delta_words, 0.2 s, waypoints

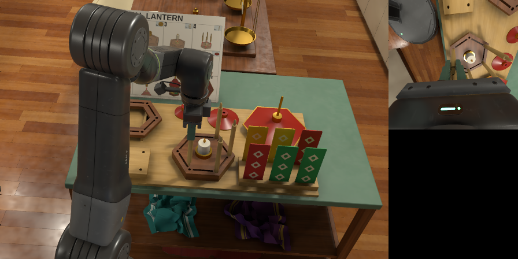R 40 842 825, 0 100 0, 4 0 100, 13. Base. Camera 1039, 4 71 71, 100 -6 0

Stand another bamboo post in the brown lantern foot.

R right 2 down 7 tipaway 0 close 13 B500500500
